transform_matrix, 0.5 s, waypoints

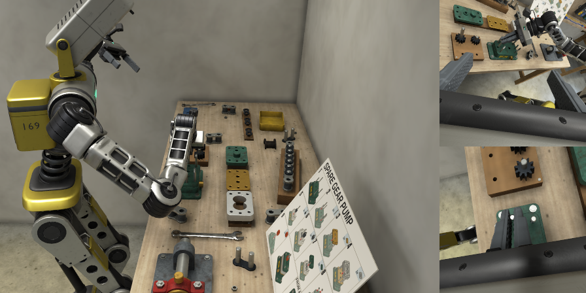R 401 32 107, 15 60 -79, 97 -25 -1, 6. L 220 272 350, 54 -70 -47, -59 -71 37, 110. Base. Camera 169 -1272 826, 23 85 -47, 97 -24 2
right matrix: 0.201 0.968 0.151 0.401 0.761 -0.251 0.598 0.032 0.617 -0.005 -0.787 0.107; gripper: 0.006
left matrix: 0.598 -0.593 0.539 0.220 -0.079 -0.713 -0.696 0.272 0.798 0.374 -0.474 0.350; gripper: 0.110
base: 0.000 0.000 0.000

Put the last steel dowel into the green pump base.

right matrix: 0.202 0.968 0.152 0.401 0.762 -0.253 0.597 0.032 0.616 -0.005 -0.788 0.103; gripper: 0.000
left matrix: 0.598 -0.593 0.540 0.220 -0.079 -0.714 -0.696 0.272 0.798 0.373 -0.474 0.349
